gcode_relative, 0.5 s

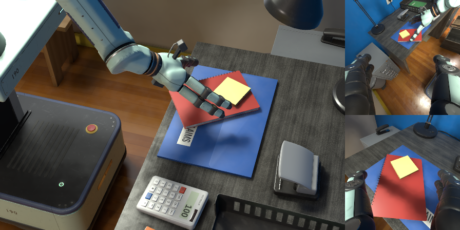R 687 -59 71, 63 45 -63, 61 -79 6, 152, tips 0 -101 171, 15 99 173, -15 99 173. L 462 233 283, 60 -46 -66, -70 -70 -14, 152, tips 0 92 177, 15 -91 178, -15 -91 178. Camera 947 -1018 1073, -24 62 -75, 95 31 -4

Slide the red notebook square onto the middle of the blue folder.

T1 G91 G1 X10.7 Y7.8 Z-36.8 A-0.2 B-0.4 C0.2 S152.3
